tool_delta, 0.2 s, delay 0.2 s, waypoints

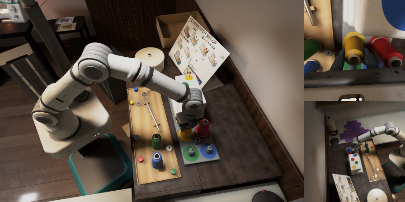R 129 791 431, 0 100 0, 95 0 31, 45. Base. Camera 1762, -4 80 60, 100 5 0

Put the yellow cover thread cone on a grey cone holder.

R500500500500500500515 B500500500
